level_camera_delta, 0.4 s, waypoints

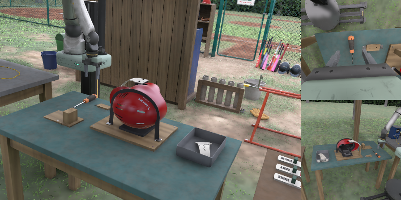R -307 502 1590, 0 100 0, 89 0 -45, 70. Base. Camera 656, 3 37 93, 100 -8 0

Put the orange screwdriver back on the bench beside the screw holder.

done
